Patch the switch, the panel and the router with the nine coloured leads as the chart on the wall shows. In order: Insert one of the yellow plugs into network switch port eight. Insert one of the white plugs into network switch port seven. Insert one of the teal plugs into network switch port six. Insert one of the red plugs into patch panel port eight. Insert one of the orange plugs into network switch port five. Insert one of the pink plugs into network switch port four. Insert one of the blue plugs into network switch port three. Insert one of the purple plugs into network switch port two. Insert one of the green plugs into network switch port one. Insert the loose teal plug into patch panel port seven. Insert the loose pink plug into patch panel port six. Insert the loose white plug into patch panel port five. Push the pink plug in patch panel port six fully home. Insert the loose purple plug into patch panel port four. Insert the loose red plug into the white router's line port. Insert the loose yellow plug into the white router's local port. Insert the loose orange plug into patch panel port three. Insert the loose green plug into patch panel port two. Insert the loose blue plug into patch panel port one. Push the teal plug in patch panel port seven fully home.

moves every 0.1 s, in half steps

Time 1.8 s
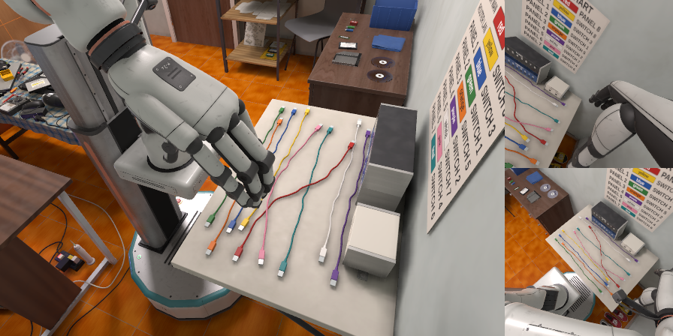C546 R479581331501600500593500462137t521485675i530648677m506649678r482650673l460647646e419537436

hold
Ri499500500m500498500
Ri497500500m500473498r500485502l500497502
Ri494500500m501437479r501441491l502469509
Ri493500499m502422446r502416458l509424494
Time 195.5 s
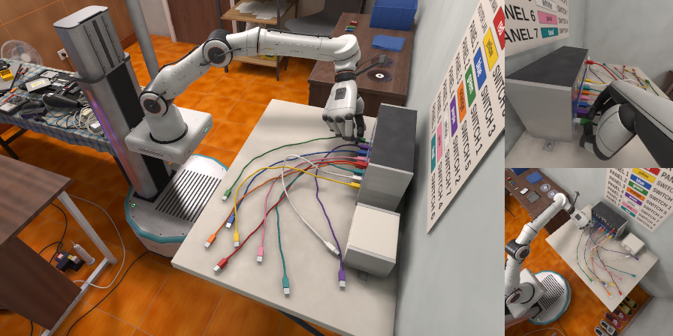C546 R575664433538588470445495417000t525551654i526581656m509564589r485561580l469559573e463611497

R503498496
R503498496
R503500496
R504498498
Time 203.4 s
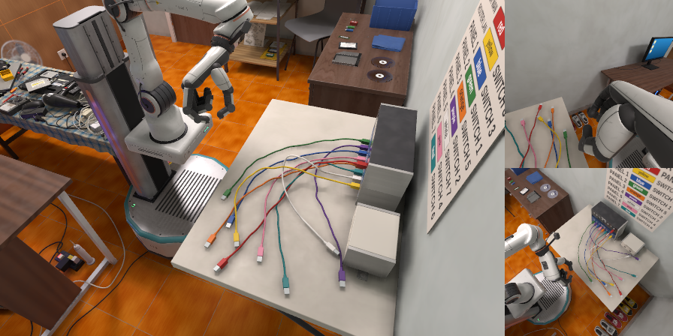C546 R465624414520586452408499461008t524546654i525589657m509561605r486558593l470556584e390575509

R500500500
hold
hold
B501500500
B509497500
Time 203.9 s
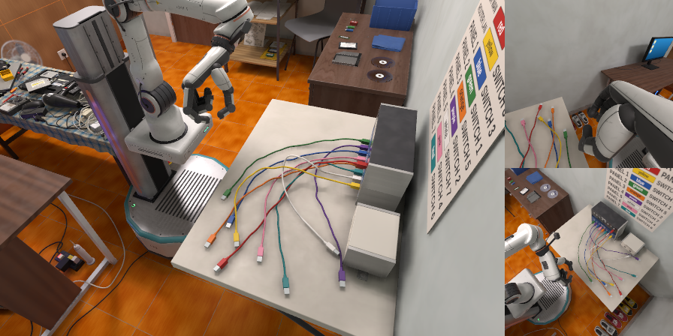C546 R465624414520586452408499461008t524546654i525589657m509561605r486558593l470556584e390575509

B521493500
B534489500
B545486500
B552484501
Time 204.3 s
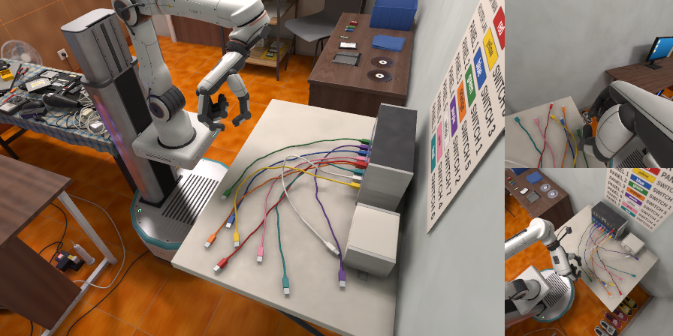C546 R478624403520586452408500461008t524546654i525589657m509561605r486558593l470556584e401575500

B556483501
B557482500
B556482500
B551484500
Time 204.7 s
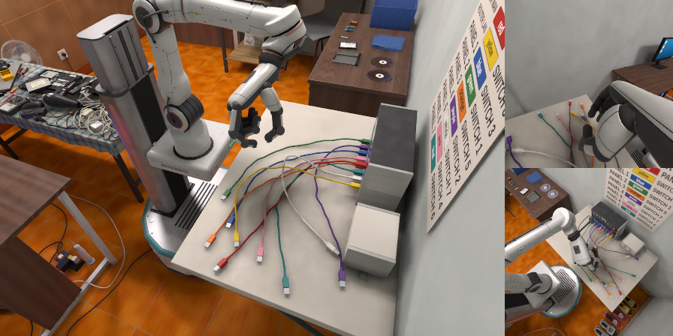C546 R499624386520586452408499461008t524546654i525589657m509561605r486558593l470556584e422575484

B542487500
B532490501
B520493501
hold
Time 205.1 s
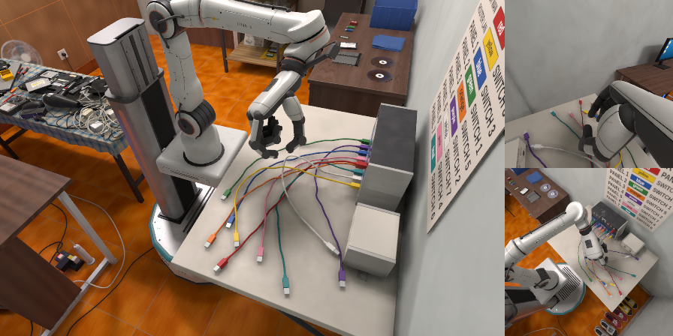C546 R509624378520586453408499461008t524546654i525589657m509561605r486558593l470556584e434575474

hold
hold
hold
hold
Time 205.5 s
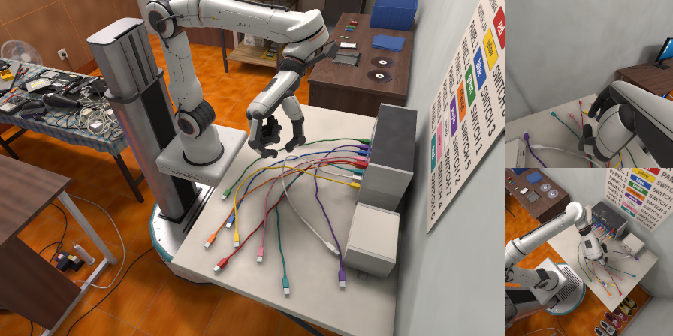C546 R509624378520586452408499461008t524546654i525589657m509561605r486558593l470556584e433575474

hold
R498500496
R499500478500506500500
R500500458500514500500
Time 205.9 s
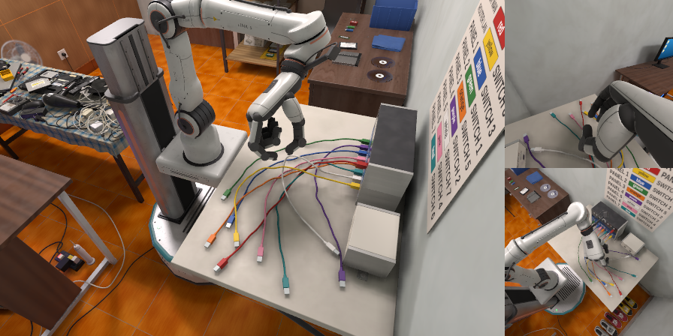C546 R508624375518586452407499464008t524546654i525589657m509561605r486558593l470556584e435575473

R502506435500520500500
R502510420500526500500
R501520404500530500500
R502528397497532499500
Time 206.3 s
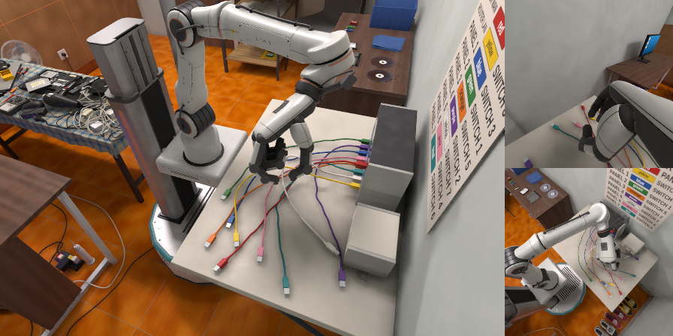C546 R509626359510586450402500480008t524546654i525589657m509561605r486558593l470556584e451577462

R501544400497530499500
R502556406497530499500
R501568413497526499500
R500580425497522499500
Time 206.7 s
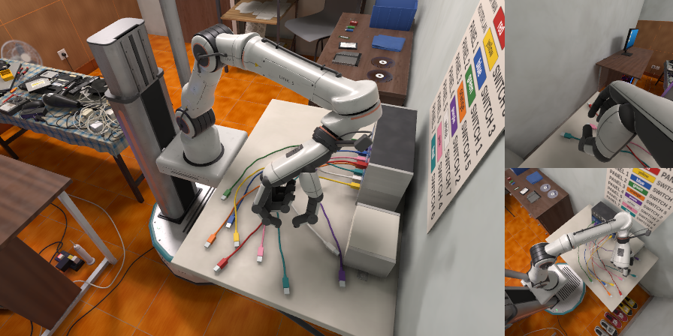C546 R509641336497586449400500506008t524546654i525589657m509561605r486558593l470556584e467586443

R499588441497518499500
R501590455497512499500
R501580473497508499500
R500566487
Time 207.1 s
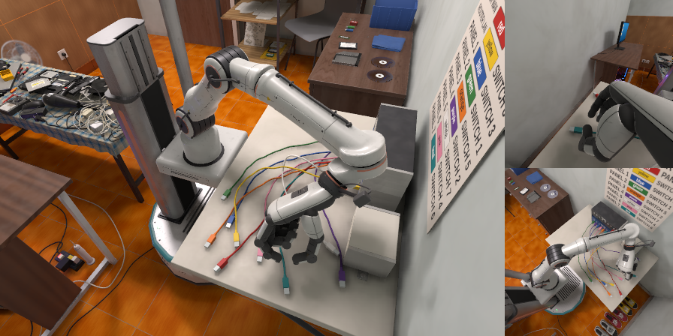C546 R509660327492586449401500516008t524546654i525589657m509561605r486558593l470556584e475596432

R499550498
R499534503500500500500
R499516503
hold
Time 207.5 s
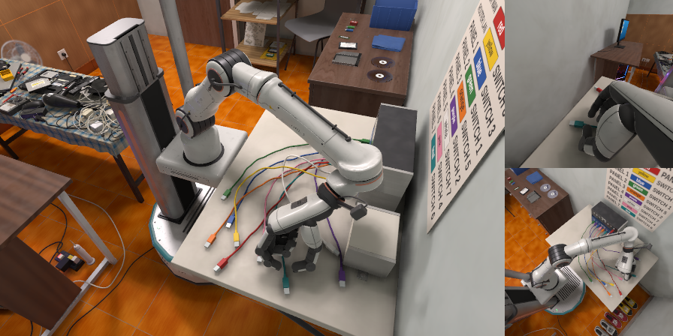C546 R509667326491586449401499516008t524546654i525589657m509561605r486558593l470556584e476597430

hold
hold
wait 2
R499496503
hold
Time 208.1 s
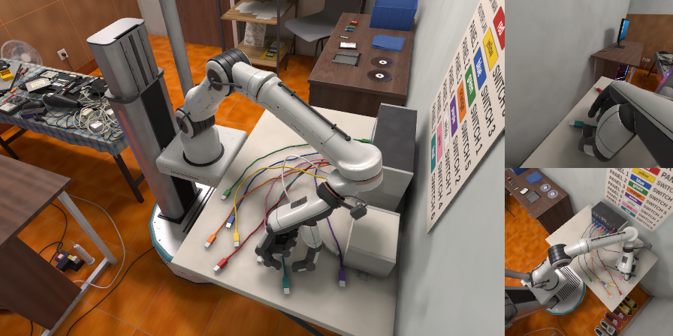C546 R509666326492586449401500516008t524546654i525589657m509561605r486558593l470556584e476597431

R499498503
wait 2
Rt500502500i500497500
R497502499t501503499i501496498m500501499l500500499
R496506497499500503500t500501500i500497499m500501500l500500501
R497508495500500504500t501503499i501496498m500501499r500500499l500500499
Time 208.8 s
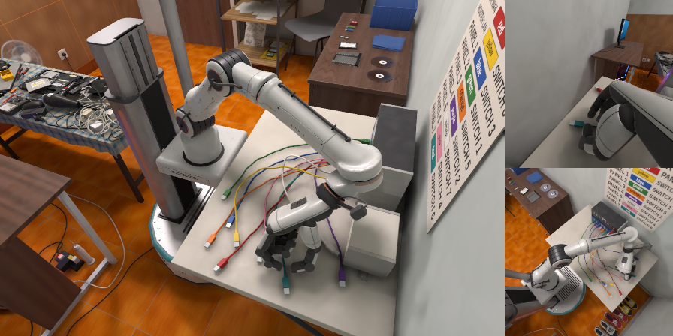C546 R508667326491586449401499516005t525548654i525586656m509562605r486558593l470556584e477598430

R497506495500500504500t500499501i500500501m500500501r500500501l500500501
R495506494500500504500t500502499i500498499m501500500r500499500l500500499
R496506495t500506498i500494498m500500496r500500496l500501497
R497508495501500502500t499500500i499500500m500500501r499500500l501500500
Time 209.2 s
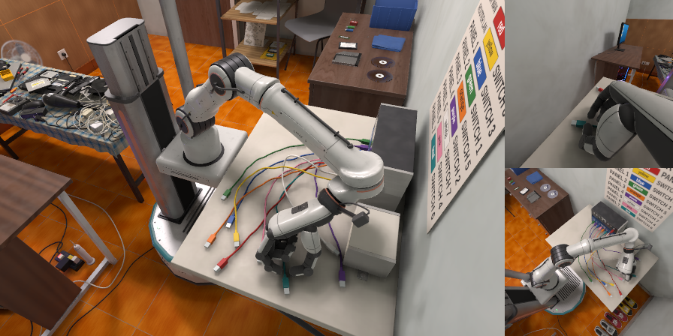C546 R508669324488586450401496516002t525550653i526584655m509562604r486557593l469556583e478599429

R497508495501498502500t500498501r500500501
R497508495499498503500i499504502m500500503r500500503l500500502
R496506495499500503500t500498501l500500501
R496508497
